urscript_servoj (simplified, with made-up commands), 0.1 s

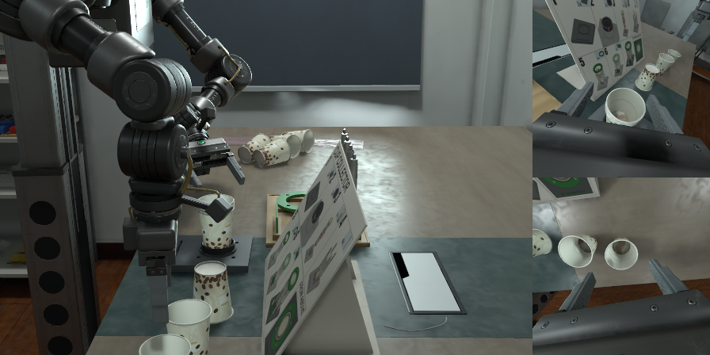R joints 74 95 -105 78 -61 7 -109, 238 -748 177, -1 0 -100, 6 -100 0, 90. L joints 44 -4 -121 97 36 -43 -137, 302 -248 164, 40 -84 -37, -90 -43 0, 88. Torso joints 845. Base. Camera 352 -1556 625, 4 94 -33, 100 -4 -1
right: servoj([1.2871, 1.6622, -1.8297, 1.3589, -1.0563, 0.1299, -1.9034])
right: rq_move(47)
left: servoj([0.7669, -0.0766, -2.1033, 1.6970, 0.6301, -0.7531, -2.3910])
left: rq_move(52)
set_torso([0.845])
set_base([0.000, 0.000, 0.0000])

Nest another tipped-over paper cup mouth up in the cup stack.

right: servoj([1.2861, 1.6607, -1.8310, 1.3573, -1.0546, 0.1307, -1.9033])
left: servoj([0.8559, -0.0031, -1.9850, 1.7954, 0.3219, -0.8885, -2.1911])
left: rq_move(59)
set_base([0.000, 0.000, -0.0001])
